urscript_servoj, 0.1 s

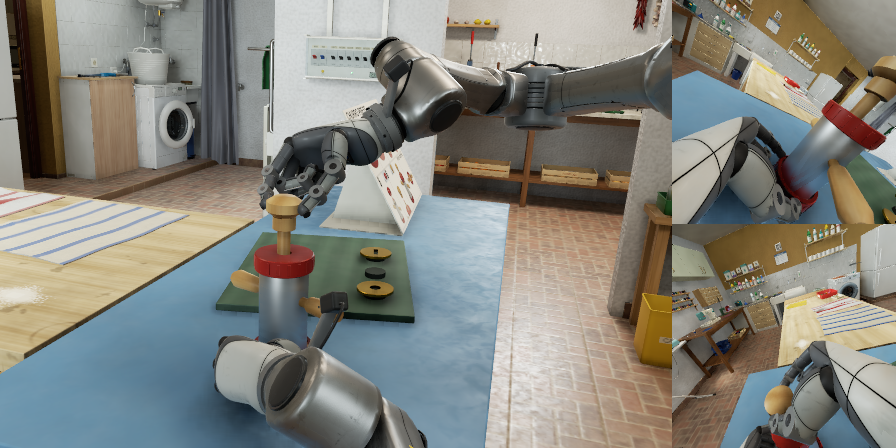R joints 43 70 -38 122 -131 49 -75, 592 -152 209, 23 74 -63, 94 -33 -4, 24, tips 14 21 134, 18 73 135, 7 48 68, -11 46 60. L joints 31 24 -62 97 1 -23 117, 591 -121 26, -3 -92 -39, -100 2 4, 39, tips 12 -12 134, 17 -88 136, 7 -48 67, -11 -47 60. Torso joints 780. Base. Camera 395 511 381, 19 -94 -27, -98 -21 4
servoj([0.7469, 1.2170, -0.6676, 2.1375, -2.2843, 0.8581, -1.3046]) # right
rq_move(197) # right
set_thumb([0.014, 0.021, 0.134]) # right
set_index([0.018, 0.073, 0.135]) # right
set_middle([0.007, 0.048, 0.068]) # right
set_ring([-0.011, 0.046, 0.060]) # right
servoj([0.5381, 0.4207, -1.0810, 1.6877, 0.0221, -0.3992, 2.0425]) # left
rq_move(158) # left
set_thumb([0.012, -0.012, 0.134]) # left
set_index([0.017, -0.088, 0.136]) # left
set_middle([0.007, -0.048, 0.067]) # left
set_ring([-0.011, -0.047, 0.060]) # left
set_torso([0.780])
set_base([0.000, 0.000, 0.0000])

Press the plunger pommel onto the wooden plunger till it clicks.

servoj([0.7382, 1.2104, -0.6745, 2.1320, -2.2971, 0.8540, -1.3069]) # right
rq_move(233) # right
set_thumb([0.016, 0.064, 0.118]) # right
set_index([0.023, 0.032, 0.116]) # right
set_ring([-0.011, 0.046, 0.061]) # right
servoj([0.5412, 0.4210, -1.0821, 1.6872, 0.0251, -0.3995, 2.0434]) # left
rq_move(194) # left
set_thumb([0.009, -0.032, 0.132]) # left
set_index([0.018, -0.067, 0.133]) # left
set_middle([0.007, -0.048, 0.068]) # left
set_ring([-0.011, -0.046, 0.060]) # left
